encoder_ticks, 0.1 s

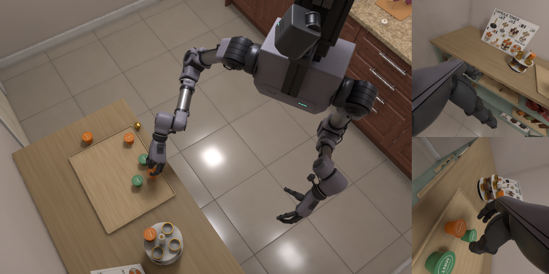R joints -27 41 115 25 -34 -35, 408 -438 109, 40 -41 -82, 71 71 -1, 57, tips 15 11 124, 24 83 125, 5 83 125, -11 40 66, -27 38 59. L joints -17 -3 140 26 -86 37, 357 142 208, -2 -72 -69, -95 -20 23, 96, tips 15 12 123, 26 -105 124, 5 -106 125, -16 -106 122, -40 -102 103. Torso joints 713. Base. Camera 957 62 1614, -45 -20 -87, -44 90 2
1742,2513,3352,2331,1657,1651,57,15,11,124,24,83,125,5,83,125,-11,40,66,-27,38,59,1854,2014,3646,2339,1066,2471,96,15,12,123,26,-105,124,5,-106,125,-16,-106,122,-40,-102,103,713,0,0,2048

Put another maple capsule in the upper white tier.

1763,2468,3308,2351,1668,1582,57,15,11,124,24,83,125,5,82,125,-12,40,65,-27,38,59,1854,2014,3646,2339,1067,2470,96,15,12,123,26,-105,124,5,-106,125,-16,-106,122,-40,-102,103,713,0,0,2048
